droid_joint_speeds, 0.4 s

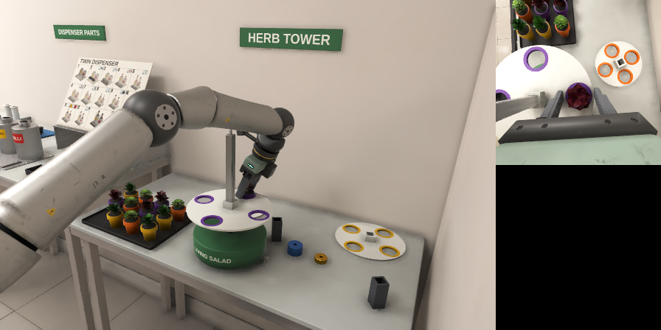R joints 4 58 -15 50 36 82 69, 724 -37 149, 0 40 -92, 100 0 0, 59. Torso joints 437. Base. Camera -58 -470 560, 82 45 -35, 49 -87 2

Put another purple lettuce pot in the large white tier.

[0.05, -0.05, -0.01, -0.20, -0.03, 0.23, 0.09, 0.47, 0.000, 0.000, 0.000, 0.000]
